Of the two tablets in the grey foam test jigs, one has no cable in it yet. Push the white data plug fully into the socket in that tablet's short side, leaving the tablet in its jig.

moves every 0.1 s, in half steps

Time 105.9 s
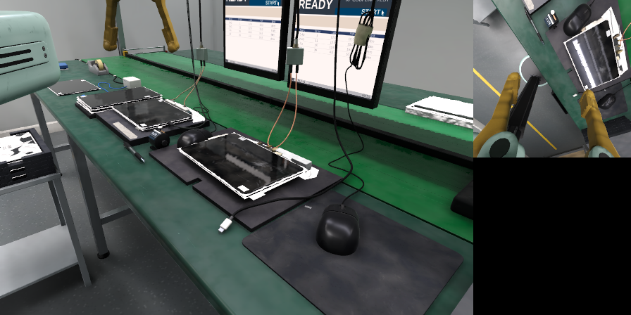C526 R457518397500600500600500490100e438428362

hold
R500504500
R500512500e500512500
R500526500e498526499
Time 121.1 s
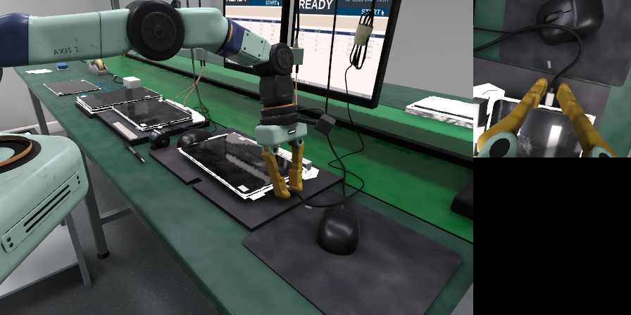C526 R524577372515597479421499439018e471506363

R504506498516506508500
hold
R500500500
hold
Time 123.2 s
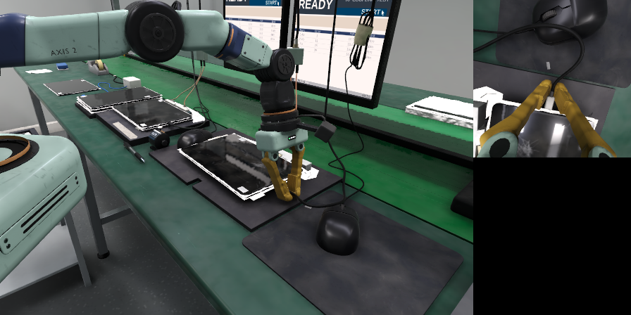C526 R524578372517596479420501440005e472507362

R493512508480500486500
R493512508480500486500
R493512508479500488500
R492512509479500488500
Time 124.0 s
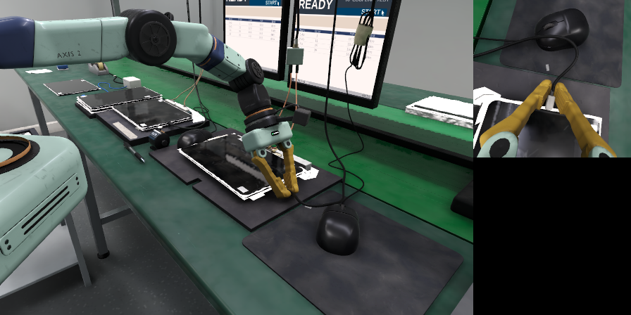C526 R524577372534582455420501440004e467509370

hold
R497506505
R497500501501500503512
R498498499
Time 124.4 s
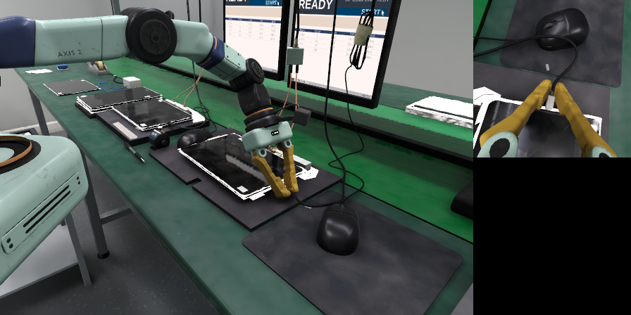C526 R524577372534583455420500440004e467509370

R500498500501500503500
R500498500511500509500
R500500500523500516500
R502502497527500521500
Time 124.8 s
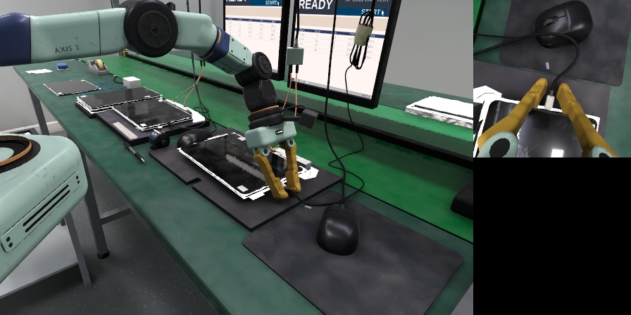C526 R524577372527590465420500440018e468506368

R504502498527500521500
R502502501527500521500
R499500502525500520500
R500500500516500512500
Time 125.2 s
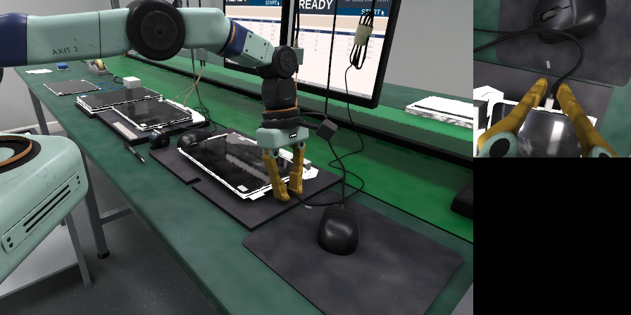C526 R524577372513598482420500440018e472506361

R500500500
R499500502
hold
R500500500500500500506
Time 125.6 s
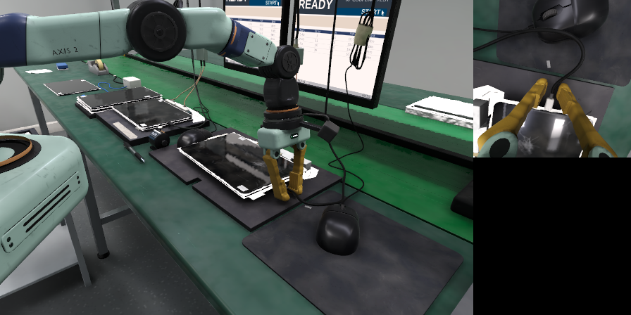C526 R524577372513598483420500440018e472506361

R500492500
R500480500500500500514
R498462499
R497446498500500500504
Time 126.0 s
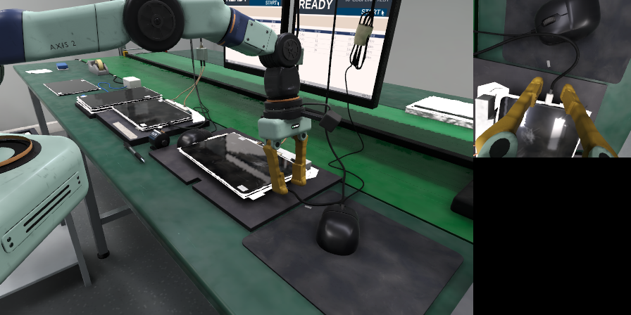C526 R524571372513598483420500440035e472503360

R492436493
R489430491
R487436490
R489448491
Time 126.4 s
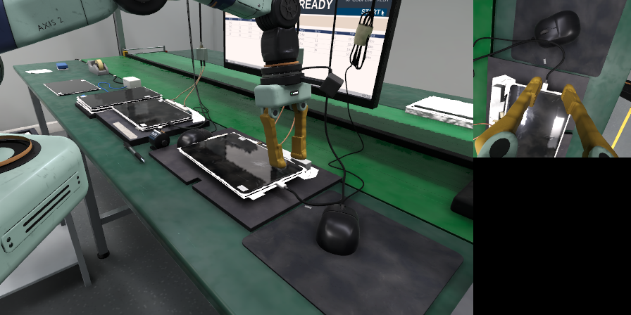C526 R522557370513598484420501440035e469493359

R494470494
hold
hold
hold
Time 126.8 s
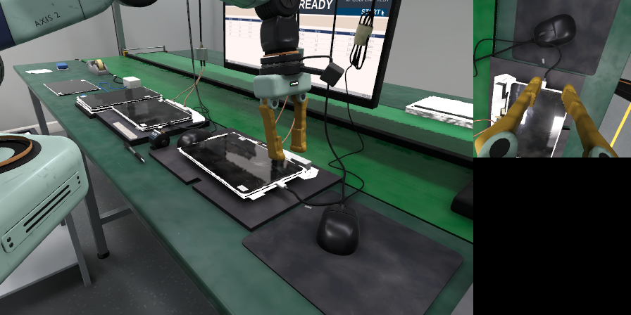C526 R522555370513598484420500440035e468491358

hold
hold
hold
hold
